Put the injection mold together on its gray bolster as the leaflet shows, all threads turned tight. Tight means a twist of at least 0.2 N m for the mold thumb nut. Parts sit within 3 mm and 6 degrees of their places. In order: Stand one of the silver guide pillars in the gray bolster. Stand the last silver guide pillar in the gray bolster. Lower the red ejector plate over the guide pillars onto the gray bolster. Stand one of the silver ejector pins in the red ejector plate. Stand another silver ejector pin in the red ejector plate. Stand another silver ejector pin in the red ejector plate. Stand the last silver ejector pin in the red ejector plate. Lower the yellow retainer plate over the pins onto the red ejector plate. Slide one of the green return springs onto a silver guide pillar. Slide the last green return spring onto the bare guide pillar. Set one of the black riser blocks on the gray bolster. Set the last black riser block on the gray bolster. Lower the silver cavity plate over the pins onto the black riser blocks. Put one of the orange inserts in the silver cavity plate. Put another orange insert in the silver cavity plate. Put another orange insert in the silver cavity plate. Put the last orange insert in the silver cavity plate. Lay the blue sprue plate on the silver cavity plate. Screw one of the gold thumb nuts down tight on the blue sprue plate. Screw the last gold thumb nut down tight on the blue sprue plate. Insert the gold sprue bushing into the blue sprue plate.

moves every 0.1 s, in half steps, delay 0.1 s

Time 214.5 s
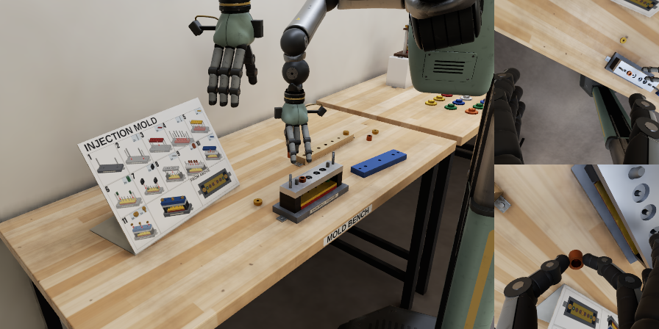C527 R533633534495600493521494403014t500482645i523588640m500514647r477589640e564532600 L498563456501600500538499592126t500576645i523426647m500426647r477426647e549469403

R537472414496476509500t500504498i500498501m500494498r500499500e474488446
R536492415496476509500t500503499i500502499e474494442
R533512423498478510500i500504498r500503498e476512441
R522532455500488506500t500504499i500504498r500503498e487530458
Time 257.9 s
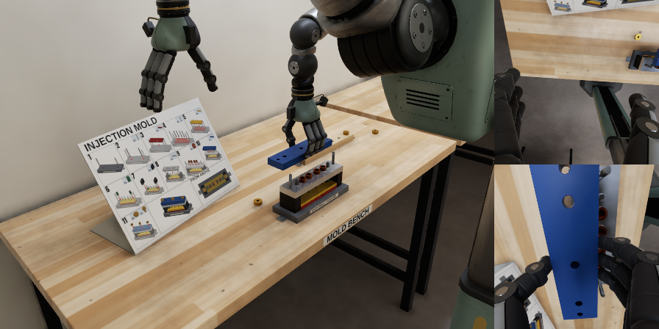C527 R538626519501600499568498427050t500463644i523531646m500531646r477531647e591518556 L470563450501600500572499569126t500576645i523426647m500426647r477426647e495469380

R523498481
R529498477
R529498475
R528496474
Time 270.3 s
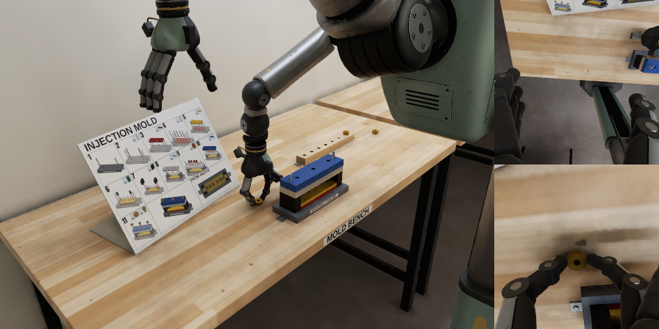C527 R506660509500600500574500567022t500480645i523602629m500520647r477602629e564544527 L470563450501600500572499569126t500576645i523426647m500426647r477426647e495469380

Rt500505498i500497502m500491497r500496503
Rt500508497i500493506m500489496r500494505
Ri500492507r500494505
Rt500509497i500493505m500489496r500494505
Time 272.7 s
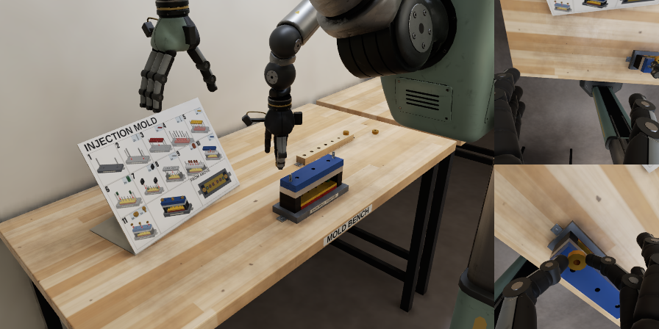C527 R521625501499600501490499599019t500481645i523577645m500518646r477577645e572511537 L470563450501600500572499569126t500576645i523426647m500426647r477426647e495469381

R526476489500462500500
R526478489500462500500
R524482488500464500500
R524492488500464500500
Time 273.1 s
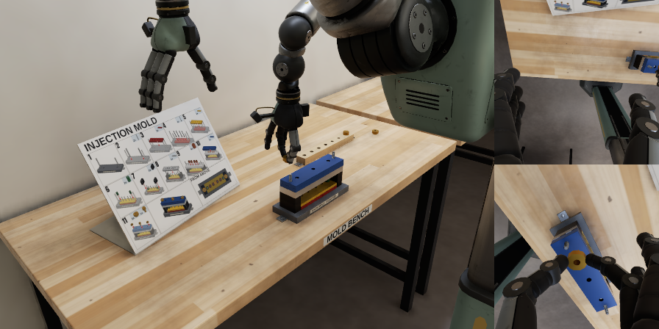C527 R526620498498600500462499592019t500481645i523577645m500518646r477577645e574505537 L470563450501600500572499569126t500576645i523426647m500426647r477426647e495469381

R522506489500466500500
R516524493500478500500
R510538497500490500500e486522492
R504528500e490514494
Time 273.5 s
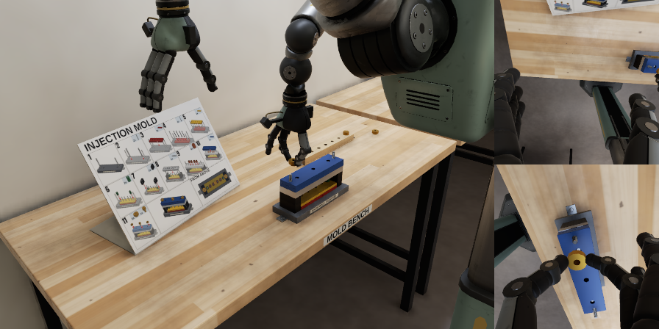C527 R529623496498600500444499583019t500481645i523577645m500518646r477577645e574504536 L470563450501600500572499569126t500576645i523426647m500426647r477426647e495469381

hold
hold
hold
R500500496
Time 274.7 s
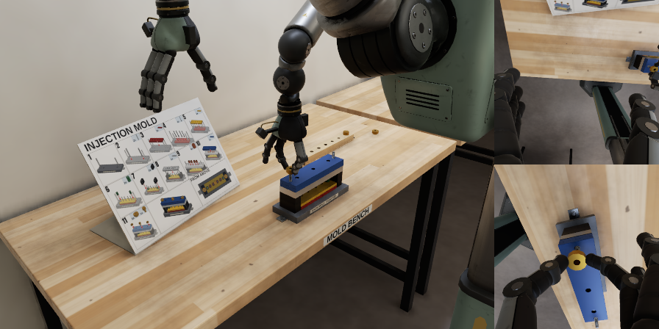C527 R527627494502600500443501582019t500481645i523577645m500518646r477577645e570507532 L470563450501600500572499569126t500576645i523426647m500426647r477426647e495469381

hold
R504500501
R504502501
R504504500
R504508500
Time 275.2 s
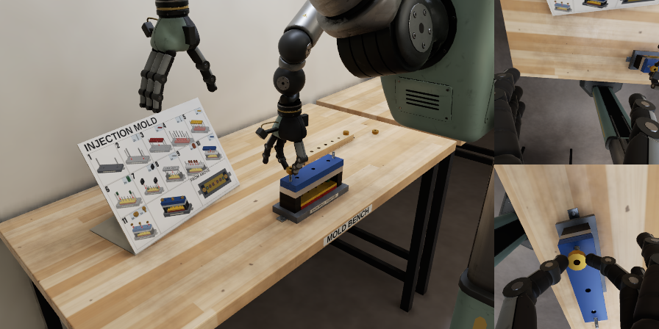C527 R527627494502600500443501582019t500481645i523577645m500518646r477577645e570507532 L470563450501600500572499569126t500576645i523426647m500426647r477426647e495469381

R502510501
R502510501
R504510501
R504510501499500502500
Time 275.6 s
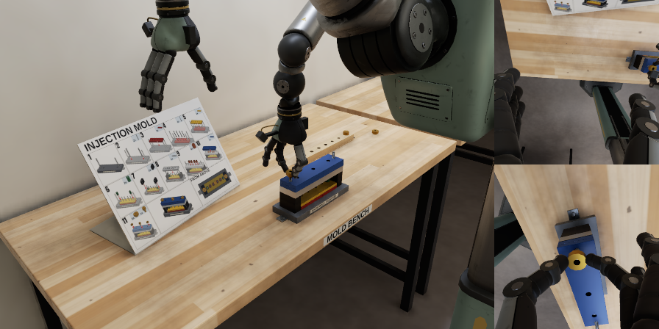C527 R527630494502600500443501582019t500481645i523577645m500518646r477577645e569509532 L470563450501600500572499569126t500576645i523426647m500426647r477426647e495469381

R502510501
R504506500499500502500
hold
R504498501
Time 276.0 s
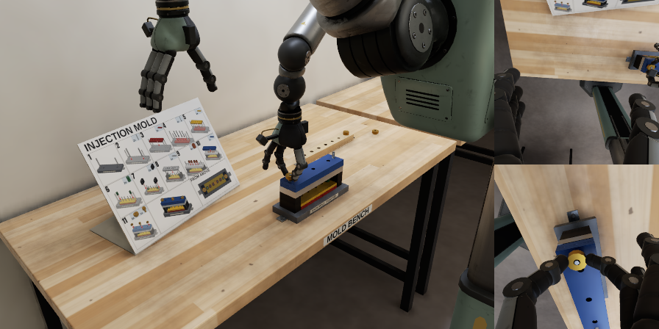C527 R527632494501600500443500582019t500481645i523577645m500518646r477577645e569510532 L470563450501600500572499569126t500576645i523426647m500426647r477426647e495469381

hold
R504498501502508501500t500509496i500501500m500486495r500501500
R504498501502546501500t500515494i500502499m500478491r500502500
R504498501500586500500i500501500m500477490r500501500
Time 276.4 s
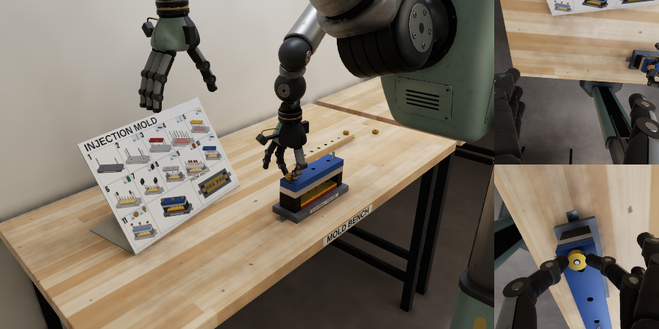C527 R527632494500600500449500586019t500482645i523578645m500518646r477578645e569511533 L470563450501600500572499569126t500576645i523426647m500426647r477426647e495469381

R504498501499606502500t500515494
R504498500499610502500i500499500m500477490r500499500
R503498499500610500500
R503498497500600500500
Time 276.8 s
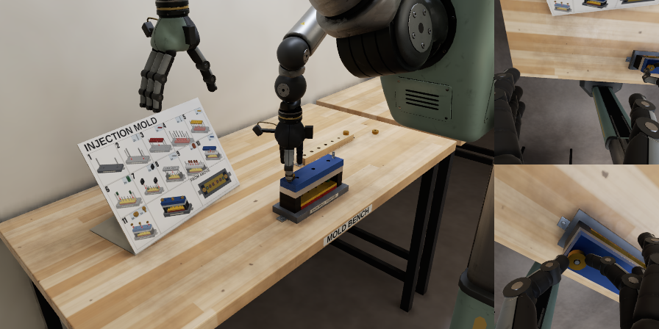C527 R527632495500600499526501597018t500482645i523578645m500518646r477578645e571517538 L470563450501600500572499569126t500576645i523426647m500426647r477426647e495469381

R503498497500562500500
R503498497500522500500
hold
hold
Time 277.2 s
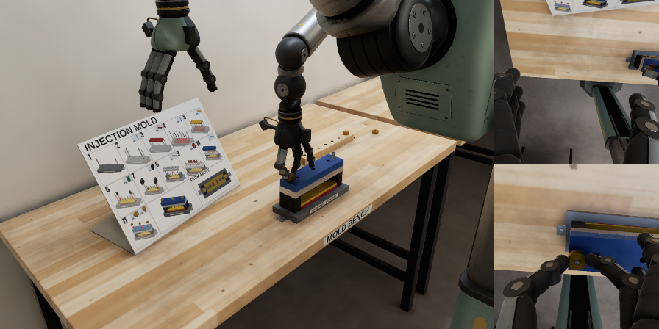C527 R527632495500600500561500580018t500482645i523578645m500518646r477578645e572522540 L470563450501600500572499569126t500576645i523426647m500426647r477426647e495469380

R503498497500542500500
R505498498500586500500
R505498498500602500500
R506498496500604500500
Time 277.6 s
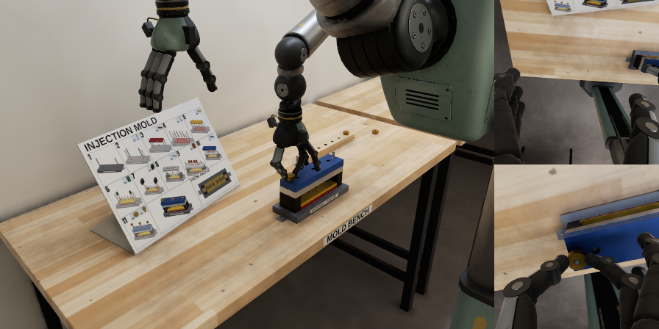C527 R527632495500600500588500548018t500482645i523578645m500518646r477578645e573525541 L470563450501600500572499569126t500576645i523426647m500426647r477426647e495469380

R506498496499604502500
R507498494499604502500e502508501 Le499500504
R507496494500602500500e497494497
R505496493500604500500e497502497 Le499498508
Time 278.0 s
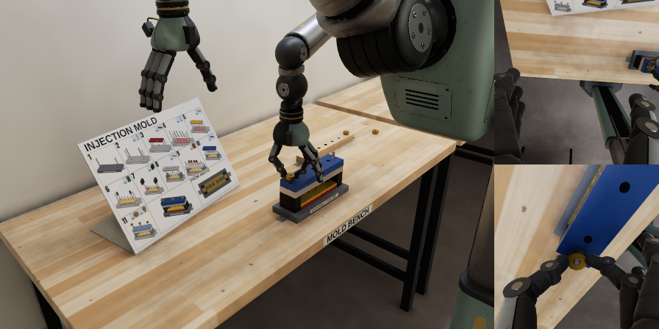C527 R528632495500600500596500471018t500482645i523578645m500517646r477578645e575530543 L470563450501600500572499569126t500576645i523426647m500426647r477426647e495469380

R506498491500604500500e495500496
R506498491500604500500e497508497
R504498491498604499500e495500496
R503498493497602501500e498500499
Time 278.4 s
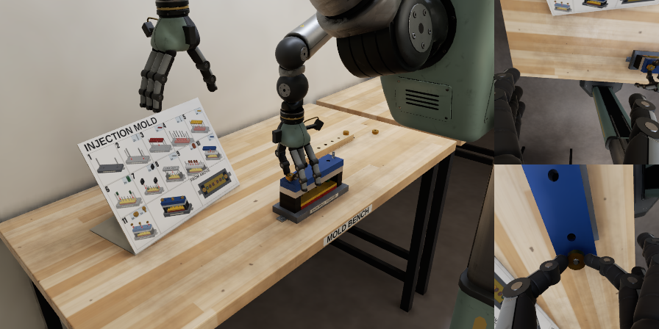C527 R528632495500600501547500412018t500481645i523578645m500516646r477578645e574530542 L470563450501600500572499569126t500576645i523426647m500426647r477426647e495469380

R503498493499602502500e496492494 Le499500504
R501498492500602500500e494498493
R501498492500604500500e494500493
R501498492499604502500e497500497
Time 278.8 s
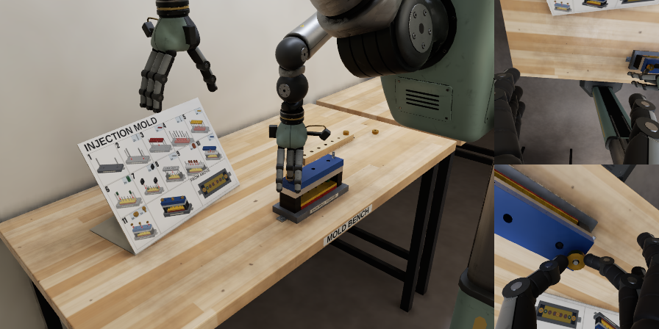C527 R528632494500600501471501404018t500481645i523578645m500516646r477578645e574529542 L470563450501600500572499569126t500576645i523426647m500426647r477426647e495469380

R500498494499604502500e498504499 Le497502507
R500498494497604501500e498500499
R499496493497604501500t500517493m500479491
R500498494499604502500e497500497 Le499500504
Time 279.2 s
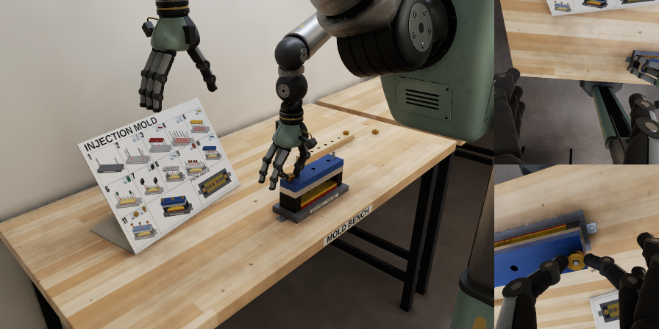C527 R528632494500600501411500454018t500481645i523578645m500516646r477578645e573530542 L470563450501600500572499569126t500576645i523426647m500426647r477426647e495469380

R500498496499602502500e497498497 Le498502506
R500496496500596500500
R500498496500562500500
hold
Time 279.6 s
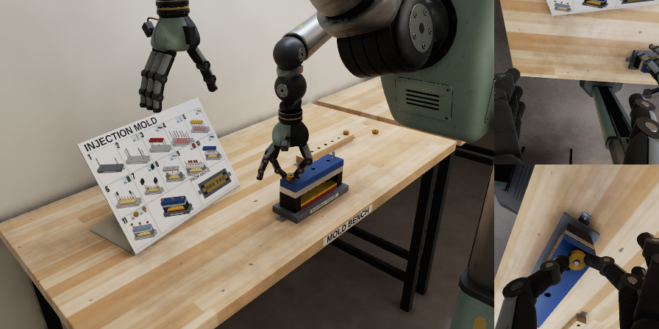C527 R528632494501600501403501524017t500482644i523578645m500517646r477578645e573531541 L470563450501600500572499569126t500576645i523426647m500426647r477426647e495469380

R501500496499502502500t500511496i500501500m500483493r500501500
Rt500507498i500504499m500490496r500504499
Rt500504499i500504498m500495498r500504498
Rt500501500i500499500m500497500r500499500
Rt500500499i500497501m500499500r500497501
Rm500499500
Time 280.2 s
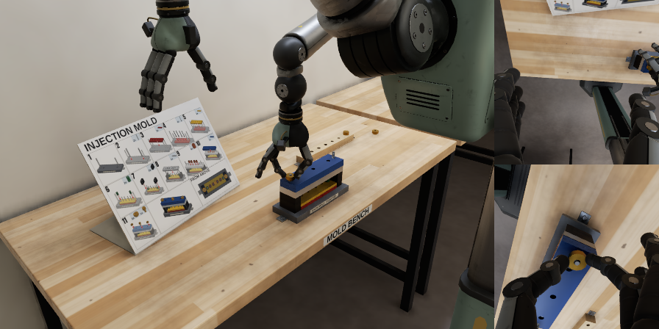C527 R528632494501600501404500528020t500481645i523579644m500519647r477580644e574532542 L470563450501600500572499569126t500576645i523426647m500426647r477426647e495469380

Rt500500499m500500499
Rt500499500
R501498498t500497500i500501499m500503499r500501499
Rt500496500m500504500
Rm500503500
Ri500505498r500505498
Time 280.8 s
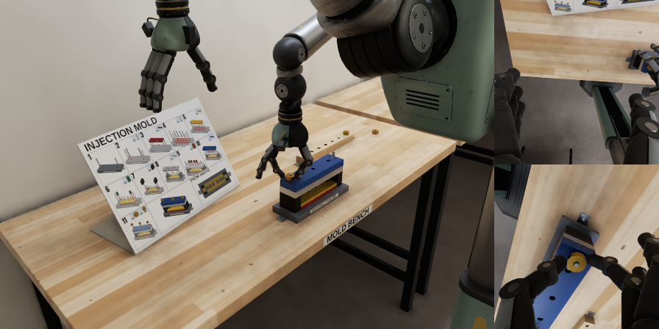C527 R527632493500600500404500527025t500478644i523579644m500521646r477579644e573532541 L470563450501600500572499569126t500576645i523426647m500426647r477426647e495469381

Ri500513493r500511494
R505500504497500501500t500499501i500514492r500517490
R507502505497492501500i500515490r500516490
R507500503499454502500i500512492r500512492
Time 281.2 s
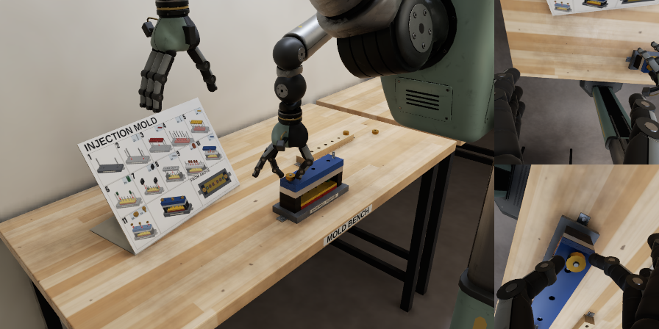C527 R527632494500600500404500527029t500476644i523589639m500523646r477589639e574532542 L470563450501600500572499569126t500576645i523426647m500426647r477426647e495469381

R506498502499412502500i500509494r500506495e496472499
R506498500500394500500r500503497
R506500500500390500500i500501499r500503497
R504500500500392500500i500501499r500503497e493468491
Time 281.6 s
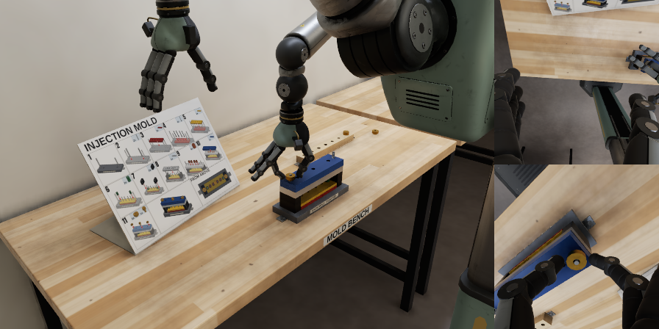C527 R528632494500600499404500472029t500475645i523602630m500523646r477599632e574528542 L470563450501600500572499569126t500576645i523426647m500426647r477426647e495469381

R506498502500392500500i500502498r500503498
R506498502500390500500e490466483
R506498502500390500500r500503497
R504498501500392500500
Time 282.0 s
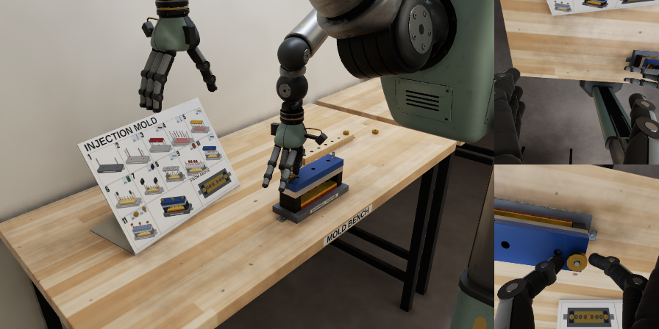C527 R528632494500600499456499410029t500475645i523601631m500523646r477601631e572521539 L470563450501600500572499569126t500576645i523426647m500426647r477426647e495469381

R504500501500392500500e488468476
R503500503500390500500
R503498503500390500500
R501498503500390500500
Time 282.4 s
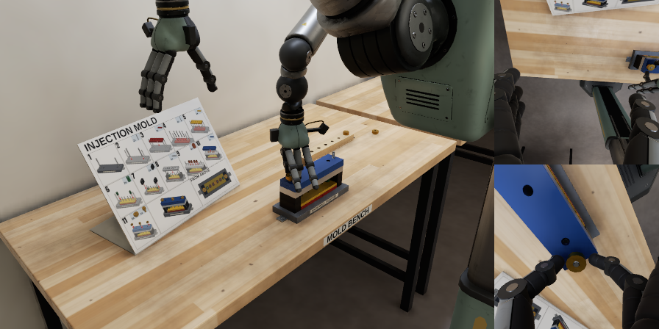C527 R529633495501600500537500407029t500475645i523601631m500523646r477602629e570513535 L470563450501600500572499569126t500576645i523426647m500426647r477426647e495469381

R501498503500392500500e493486484
R502498501500392500500e498498495
R502500501500390500500e498498495
R500498500500390500500e498504499
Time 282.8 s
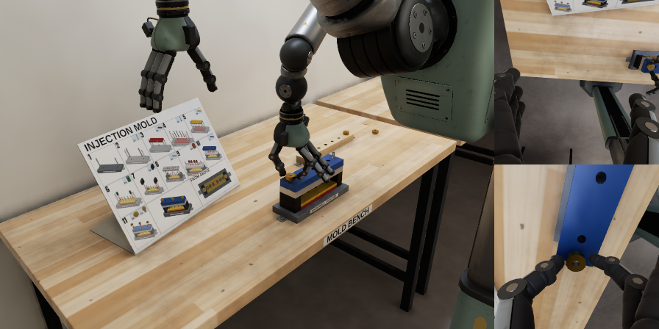C527 R528632495501600501593500464029t500475645i523601631m500523646r477603629e569509532 L470563450501600500572499569126t500576645i523426647m500426647r477426647e495469381

R500498500500392500500e498502499
R500498500500390500500e498504499
R501498498500390500500e498506499
R501498498500390500500e498498495
